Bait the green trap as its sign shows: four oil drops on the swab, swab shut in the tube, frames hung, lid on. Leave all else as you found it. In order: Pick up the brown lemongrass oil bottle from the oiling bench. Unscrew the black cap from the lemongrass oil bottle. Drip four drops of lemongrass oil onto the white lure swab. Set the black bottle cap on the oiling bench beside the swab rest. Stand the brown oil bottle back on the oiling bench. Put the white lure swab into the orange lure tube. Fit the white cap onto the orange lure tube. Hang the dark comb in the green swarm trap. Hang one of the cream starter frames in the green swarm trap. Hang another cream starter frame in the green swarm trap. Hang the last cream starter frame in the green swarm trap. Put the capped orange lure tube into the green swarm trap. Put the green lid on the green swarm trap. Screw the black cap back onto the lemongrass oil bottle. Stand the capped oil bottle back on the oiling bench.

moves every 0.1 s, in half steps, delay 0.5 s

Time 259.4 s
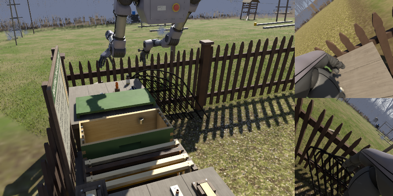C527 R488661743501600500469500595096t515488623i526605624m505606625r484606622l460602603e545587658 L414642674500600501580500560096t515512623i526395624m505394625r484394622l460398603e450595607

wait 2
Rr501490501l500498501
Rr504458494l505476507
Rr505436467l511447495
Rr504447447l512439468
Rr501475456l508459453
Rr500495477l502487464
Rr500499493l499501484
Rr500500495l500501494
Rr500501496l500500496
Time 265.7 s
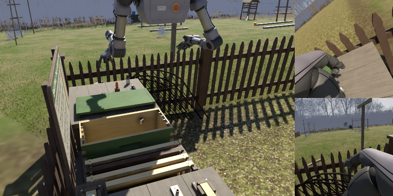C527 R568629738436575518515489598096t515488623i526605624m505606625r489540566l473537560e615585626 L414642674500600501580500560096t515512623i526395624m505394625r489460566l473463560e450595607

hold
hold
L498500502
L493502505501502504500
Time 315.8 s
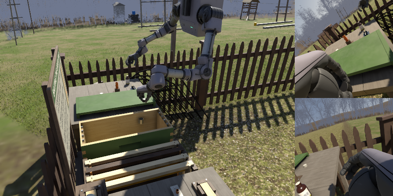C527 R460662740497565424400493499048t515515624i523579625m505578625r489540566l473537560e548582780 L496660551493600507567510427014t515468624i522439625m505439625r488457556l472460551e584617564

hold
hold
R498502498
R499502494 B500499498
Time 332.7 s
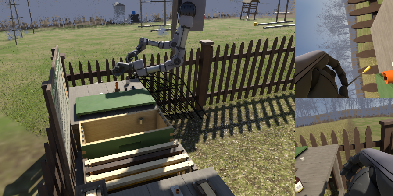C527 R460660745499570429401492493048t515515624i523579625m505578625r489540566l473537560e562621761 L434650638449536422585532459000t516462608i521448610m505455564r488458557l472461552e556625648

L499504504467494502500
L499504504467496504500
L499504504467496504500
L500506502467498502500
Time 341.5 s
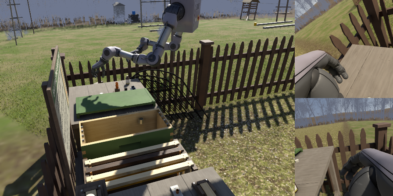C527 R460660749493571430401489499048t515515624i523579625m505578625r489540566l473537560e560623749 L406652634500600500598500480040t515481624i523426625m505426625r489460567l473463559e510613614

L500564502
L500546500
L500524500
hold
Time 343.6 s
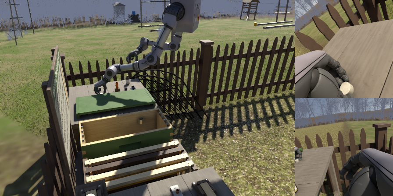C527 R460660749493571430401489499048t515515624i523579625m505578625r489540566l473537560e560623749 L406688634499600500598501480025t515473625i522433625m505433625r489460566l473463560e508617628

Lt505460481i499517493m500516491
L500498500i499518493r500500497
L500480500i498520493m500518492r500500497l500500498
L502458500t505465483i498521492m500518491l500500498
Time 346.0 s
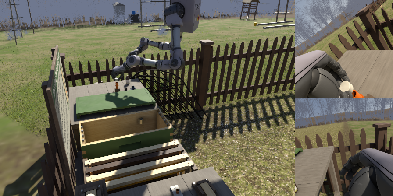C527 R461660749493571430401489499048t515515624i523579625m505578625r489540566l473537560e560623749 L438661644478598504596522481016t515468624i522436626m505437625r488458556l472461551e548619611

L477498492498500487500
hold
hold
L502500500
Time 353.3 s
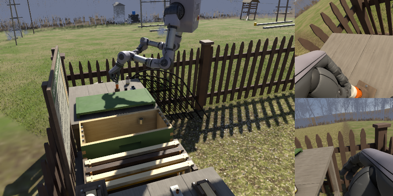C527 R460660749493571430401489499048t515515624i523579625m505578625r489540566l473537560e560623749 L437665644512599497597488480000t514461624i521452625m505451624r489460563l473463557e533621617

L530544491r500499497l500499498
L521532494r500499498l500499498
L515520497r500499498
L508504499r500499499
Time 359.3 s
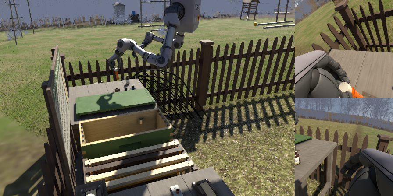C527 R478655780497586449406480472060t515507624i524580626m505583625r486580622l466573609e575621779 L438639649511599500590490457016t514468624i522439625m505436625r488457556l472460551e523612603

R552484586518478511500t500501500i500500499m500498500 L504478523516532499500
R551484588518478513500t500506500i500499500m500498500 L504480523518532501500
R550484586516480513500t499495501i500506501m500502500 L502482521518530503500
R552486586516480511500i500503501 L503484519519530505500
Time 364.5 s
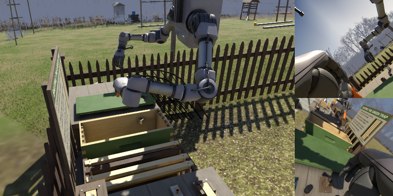C527 R443645661497598480487480403036t515521624i523572625m505572625r487573622l466573609e523592685 L472619492466569564521572433016t515468624i522439625m505436625r488457556l472460551e573602453

B492563543
B493562542
B494558539
B494554536
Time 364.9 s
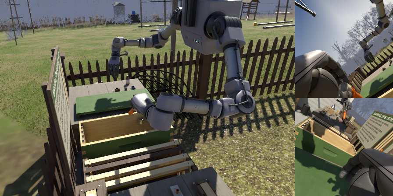C527 R443645612500598480501480402036t515521624i523572625m505572625r487573622l466573609e518592648 L496619449457569558530572437016t515468624i522439625m505436625r488457556l472460551e601602426

B494551534
B495547532
B496542529
B496538526
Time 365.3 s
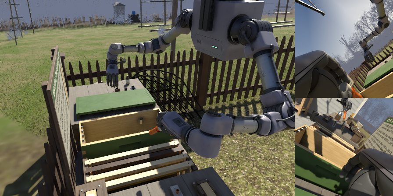C527 R449645568503598480514480403036t515521624i523572625m505572625r487573622l466573609e518592615 L522619414450569552538571441016t515468624i522439625m505436625r488457556l472460551e629602405

B496533522
B497529519
B498523515
B499517512
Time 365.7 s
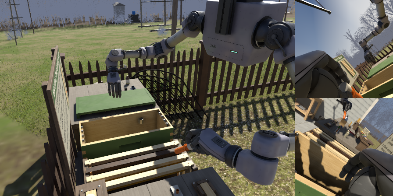C527 R457645536505598480524480405036t515521624i523572625m505572625r487573622l466573609e521592590 L545619389445569546544571445016t515468624i522439625m505436625r488457556l472460551e651602392

B499511508
B499506504
hold
hold
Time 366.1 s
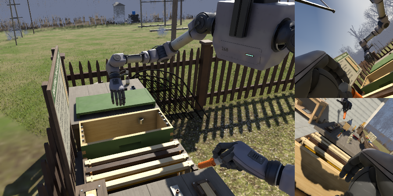C527 R464645515506598481530480407036t515521624i523572625m505572625r487573622l466573609e524592575 L562619375442569543547572448016t515468624i522439625m505436625r488457556l472460551e666602385

hold
R513512462
R528524424
R535528405
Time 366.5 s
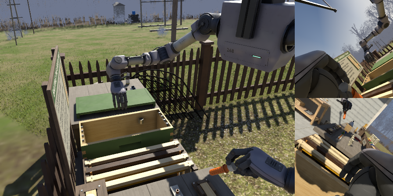C527 R466645509507598481532480407036t515521624i523572625m505572625r487573622l466573609e525592571 L567619371441569542548572449016t515468624i522439625m505436625r488457556l472460551e670602383

R535526407
R532526410
R534528413
R532526410
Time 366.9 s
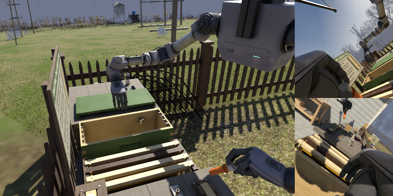C527 R468647505507598481531480407036t515521624i523572625m505572625r487573622l466573609e527597567 L567619371441569542548572450016t515468624i522439625m505436625r488457556l472460551e670602383

R532526412
R532526412 Lt505466485i498521491
R531528414
R531534418
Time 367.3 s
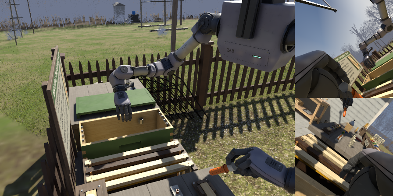C527 R475653484507598481532480407036t515521624i523572625m505572625r487573622l466573609e532609551 L567619371441569542548572449016t515468624i522439625m505436625r488457556l472460551e670602383

R528538424
R524544431
R521544439
R514528464
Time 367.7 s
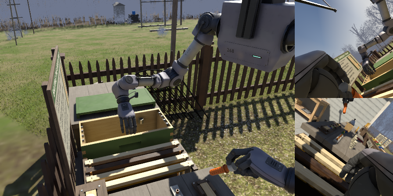C527 R482659465507598481531479407036t515521624i523572625m505572625r487573622l466573609e539617532 L567619371441569542548571449016t515468624i522439625m505436625r488457556l472460551e670602383

R504508489
hold
hold
R500522500498502500500
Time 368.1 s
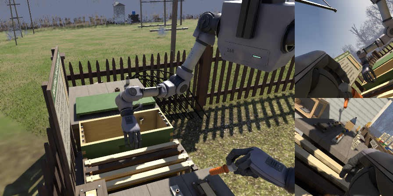C527 R487668449507598481531479407036t515521624i523572625m505572625r487573622l466573609e543619517 L567619371441569542548571449016t515469624i522439625m505436625r488457556l472460551e670602383

R500542502
R500548502
R500538500t500501500i500498500m500499500r500498500l500498500
R500532500t500504500i499495500m500495500r500495500l501495500
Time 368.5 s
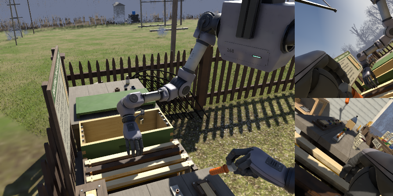C527 R488670446507598481532480407036t515521624i523572625m505572625r487573622l466573609e544619515 L567619371441569542548572449016t515469624i522439625m505436625r488457556l472460551e670602383

R500524500
R500514500t500504500i499494500m500495500r500495500l501495500
R500506502t500502501i499494500m500498500r500495500l501495500
Rt500502501i500499500m500501500r500497500l501495500
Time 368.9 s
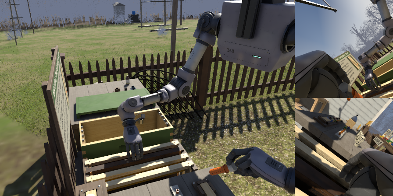C527 R488678446507598480531479407036t515521624i523572625m505572625r487573622l466573609e543618514 L567619371441569542548572449016t515469624i522439625m505436625r488457556l472460551e670602383

Rt500499500i500498499m500499500r500499500l501495500
Rt501513496i499491497m500496499r500497499
R499502504500502500500t503527490i499483494m500491497r500495498
Rt504537484i498478492m500489496r501493498
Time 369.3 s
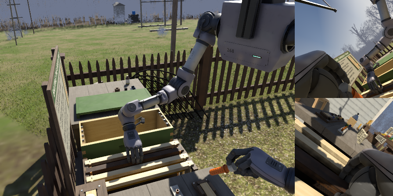C527 R488682445507598480531479407026t515526624i522567626m505568625r487568622l468567609e543618513 L567619371441569542548571449016t515469624i522439625m505436625r488457556l472460551e670602383

R502498502t504535484
R500486500500500500500t505535484i498478492m500489496l500499500
R500466498
R498432498
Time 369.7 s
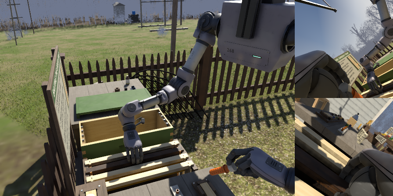C527 R488682446506598480531479407023t515528624i522566625m505567625r487567622l469562609e543618513 L567619371441569542548572449016t515469624i522439625m505436625r488457556l472460551e670602383

R496402497
R498390500
R498392500
R498396500
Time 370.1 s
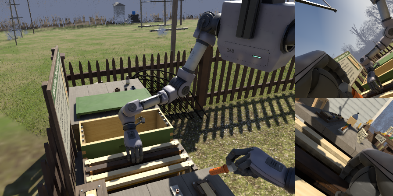C527 R489681446506598480530479407021t515529624i522565625m505566625r488566622l469561609e544619514 L567619371441569542548572449016t515469624i522439625m505436625r488457556l472460551e670602383

R498394498
R498394498
R498396500
R498396500
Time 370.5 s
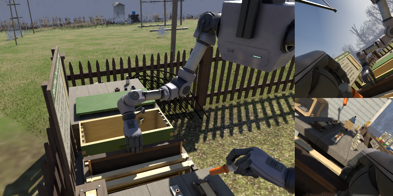C527 R488661446506598480530479407021t515529624i522565625m505565625r488566622l469561609e544619518 L567619371441569542548572449016t515469624i522439625m505436625r488457556l472460551e670602383

R498396502
R494400513
R488410532 Lm500517492
R477438561
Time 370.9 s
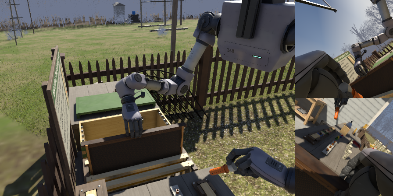C527 R488639446506598480530479407021t515529624i522565625m505565625r488566622l469561609e540617518 L567619371441569542548572449016t515469624i522439625m505436625r488457556l472460551e670602383

R471472584
R467492596
R467498598
R467500598
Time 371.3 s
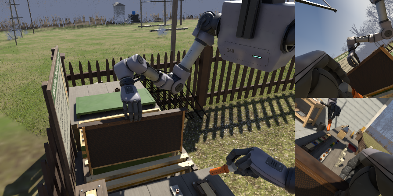C527 R488618448506598480530479407021t515529624i522565625m505565625r488566622l469561609e531613521 L567619371441569542548572449016t515469624i522439625m505436625r488457556l472460551e670602383

R467500598
R467500596
R468500590
R480498555
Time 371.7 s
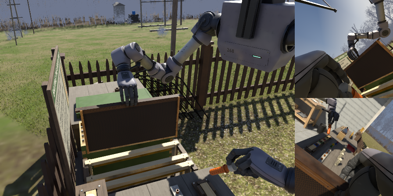C527 R482612466506598480530479407021t515529624i522565625m505565625r488566622l469561609e523604548 L567619371441569542548572449016t515469624i522439625m505436625r488457556l472460551e670602383

hold
hold
hold
R498522502502494500500
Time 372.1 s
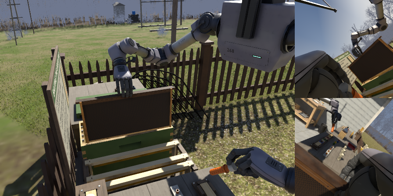C527 R475613487506598480530479407021t515529624i522565625m505565625r488566622l469561609e521586573 L567619371441569542548572449016t515469624i522439625m505436625r488457556l472460551e670602383

R498548502502490498500
R500570498
R500582500500498500500
R500592500
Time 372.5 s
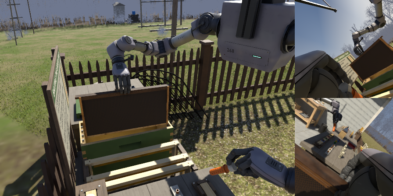C527 R474613491506598480530479407021t515529624i522565625m505565625r488566622l469561609e521584575 L567619371441569542548571449016t515469624i522439625m505436625r488457556l472460551e670602383

R500598498
R501600496
R501600496
R501596496
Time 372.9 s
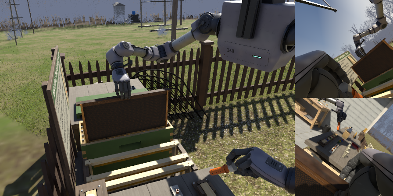C527 R474625491508598481534479408021t515529624i522565625m505565625r488565622l469561609e524594568 L567619371441569542548571449016t515469624i522439625m505436625r488457556l472460551e670602383

R501586496
R501574494
R501560492
R501532494
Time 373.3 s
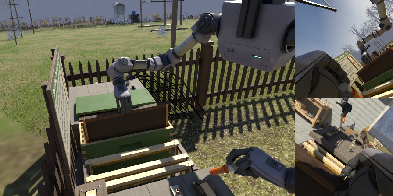C527 R474647491508598481534479408021t515529624i522565625m505565625r488565622l469561609e529604559 L567619371441569542548571449016t515469624i522439625m505436625r488457556l472460551e670602383

hold
Rt503536484m500491497
hold
hold
